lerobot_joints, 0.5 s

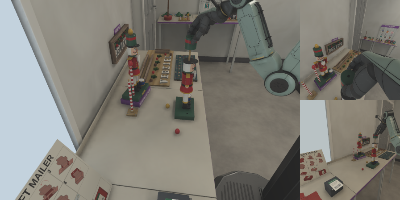R joints 28 6 141 -11 -102 52, 500 -231 435, 49 11 -86, 22 -97 1, 48, tips 20 22 149, 31 89 150, 8 88 150, -13 52 68. Torso joints 841. Base. Camera 500 655 739, 19 -77 -61, -98 -21 -3
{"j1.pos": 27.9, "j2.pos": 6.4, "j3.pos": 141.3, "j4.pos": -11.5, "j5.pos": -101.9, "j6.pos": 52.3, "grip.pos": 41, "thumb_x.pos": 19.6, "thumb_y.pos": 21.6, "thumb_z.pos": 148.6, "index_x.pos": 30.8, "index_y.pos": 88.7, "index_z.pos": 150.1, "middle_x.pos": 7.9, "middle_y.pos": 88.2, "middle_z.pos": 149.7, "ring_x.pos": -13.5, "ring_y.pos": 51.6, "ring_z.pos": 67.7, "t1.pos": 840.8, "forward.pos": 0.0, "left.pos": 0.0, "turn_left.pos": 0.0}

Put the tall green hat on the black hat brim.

{"j1.pos": 28.0, "j2.pos": 4.5, "j3.pos": 140.5, "j4.pos": -11.3, "j5.pos": -99.1, "j6.pos": 52.9, "grip.pos": 29, "thumb_x.pos": 20.6, "thumb_y.pos": 38.6, "thumb_z.pos": 145.7, "index_x.pos": 29.8, "index_y.pos": 79.5, "index_z.pos": 148.9, "middle_x.pos": 7.8, "middle_y.pos": 80.1, "middle_z.pos": 147.6, "ring_x.pos": -13.5, "ring_y.pos": 51.7, "ring_z.pos": 67.7, "t1.pos": 840.8, "forward.pos": 0.1, "left.pos": 0.0, "turn_left.pos": 0.0}
